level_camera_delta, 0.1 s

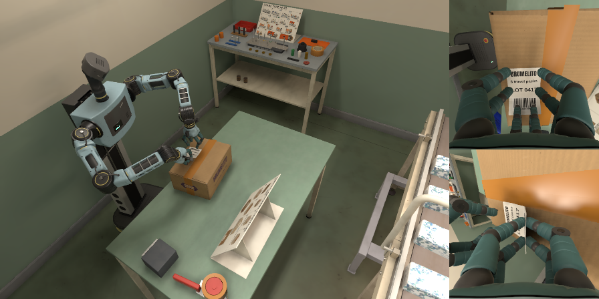R -275 1158 1088, 28 74 61, -29 67 -68, 0, tips 19 -4 130, 19 8 130, -19 8 130, -19 -3 130. L -242 1142 1168, 3 100 -1, 91 -3 -42, 40, tips 19 28 130, 19 -28 130, -19 -27 130, -19 27 130. Base. Camera 1338, -4 72 70, 100 6 0

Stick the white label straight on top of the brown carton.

R500500500t500509496i500483491m500483491r500517491 L493522485499500500489t500496500i500506499m500506499r500494499 B500500500
